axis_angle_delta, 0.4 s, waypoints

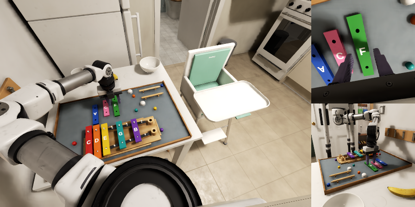R 744 150 58, -1 0 -100, 16 -99 0, 43. Base. Camera 245 -11 645, 61 -9 -79, -14 -99 0

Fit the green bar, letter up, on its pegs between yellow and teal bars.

position: 0.0 0.1 -2.0; rotation: 0.77 -0.64 0.02 0.2
base: 0.0 0.0 0.0
